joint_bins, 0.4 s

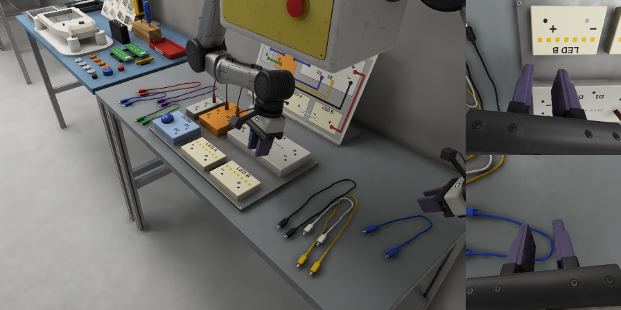R joints 5 60 -62 101 99 -35 86, 238 -257 61, -6 69 -72, 100 9 0, 26. L joints 2 33 -97 134 11 -102 88, -16 92 145, -21 4 -98, 17 98 0, 26. Torso joints 606. Base. Camera -528 -463 714, 48 62 -62, 79 -62 -1

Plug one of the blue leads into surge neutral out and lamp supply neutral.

144 144 107 175 59 90 156 69 128 128 128 128 128 128 128 70 128 128 128 128
